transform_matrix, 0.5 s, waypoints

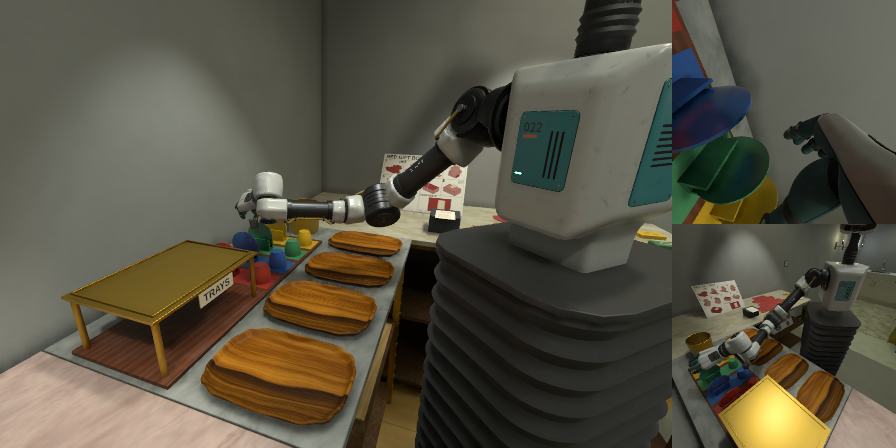R 424 -692 127, -40 -61 -68, 81 -59 6, 96, tips 15 -13 123, 21 104 125, 4 106 125, -12 100 123, -28 97 106. Base. Camera 535 319 445, -34 -88 -32, -94 35 2
matrix: 0.435 0.807 -0.399 0.424 0.527 -0.588 -0.614 -0.692 -0.730 0.057 -0.681 0.127; gripper: 0.096; thumb: 0.015 -0.013 0.123; index: 0.021 0.104 0.125; middle: 0.004 0.106 0.125; ring: -0.012 0.100 0.123; little: -0.028 0.097 0.106
base: 0.000 0.000 0.000

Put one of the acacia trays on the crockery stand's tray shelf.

matrix: 0.609 0.666 -0.431 0.440 0.473 -0.741 -0.476 -0.655 -0.636 0.085 -0.767 0.151; gripper: 0.083; thumb: 0.015 -0.001 0.124; index: 0.021 0.095 0.126; middle: 0.004 0.096 0.125; ring: -0.012 0.097 0.121; little: -0.028 0.096 0.106
